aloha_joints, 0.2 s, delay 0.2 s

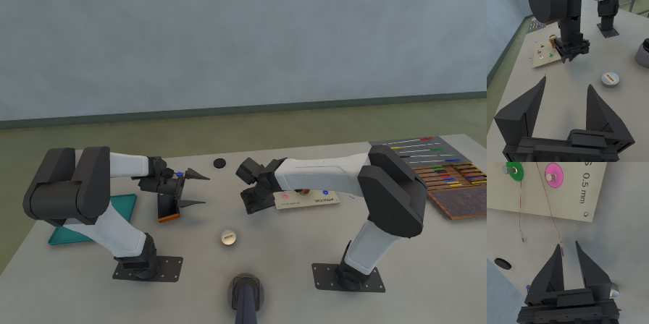R joints 54 8 118 38 94 -60, 292 -59 28, 20 17 -97, -89 -38 -25, 28. L joints -6 -1 141 45 19 58, 265 146 129, 6 -94 -33, -90 9 -42, 75. Camera -81 3 645, 68 3 -73, 4 -100 0
[-0.098, -0.015, 2.452, 0.794, 0.336, 1.013, 1.00, 0.950, 0.148, 2.067, 0.671, 1.633, -1.047, 0.37]

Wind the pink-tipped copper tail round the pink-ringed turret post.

[-0.098, -0.015, 2.452, 0.794, 0.336, 1.013, 1.00, 0.952, 0.179, 1.984, 0.782, 1.662, -1.059, 0.37]
